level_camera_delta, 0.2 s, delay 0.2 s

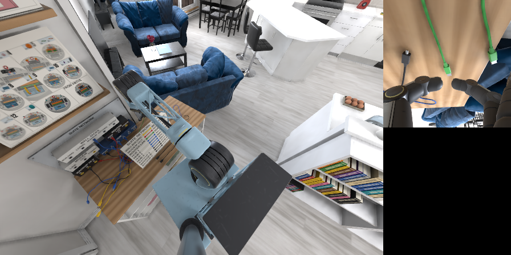R -392 1025 803, 21 91 36, -79 -6 61, 16, tips 0 -21 158, 30 125 157, 0 18 160, -30 125 156. Base. Camera 1899, 0 84 54, 100 0 0

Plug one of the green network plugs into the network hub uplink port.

R500532504506498508501t500499500i500500500m500501500r500501500
